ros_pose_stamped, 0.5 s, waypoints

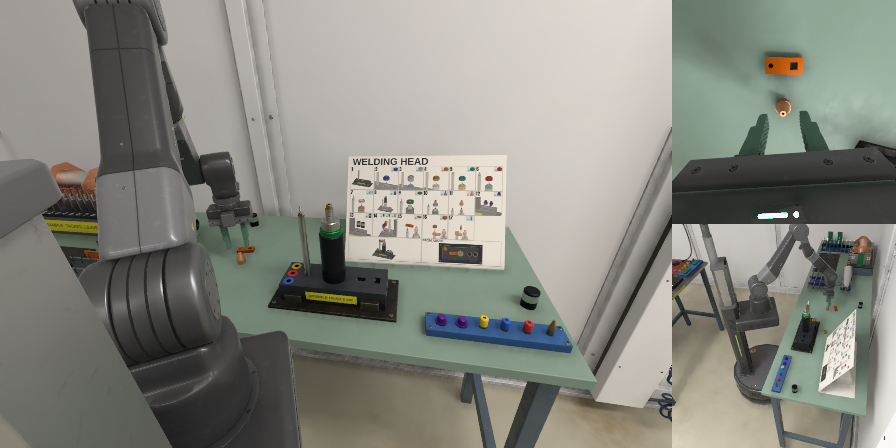R 551 -15 65, 0 0 -100, -7 -100 0, 38. Base. Camera -247 -154 504, 87 -16 -46, -22 -97 -6
pose: {position: {x: 0.5513, y: -0.0149, z: 0.0648}, orientation: {x: 0.999, y: -0.033, z: 0.000, w: 0.000}}
gripper: {position: 0.0384}
base: {forward: 0.0000, left: 0.0000, turn_left: 0.000}

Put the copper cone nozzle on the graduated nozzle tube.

pose: {position: {x: 0.5501, y: -0.0138, z: 0.0132}, orientation: {x: 0.999, y: -0.033, z: 0.000, w: 0.000}}
base: {forward: 0.0001, left: 0.0001, turn_left: 0.000}
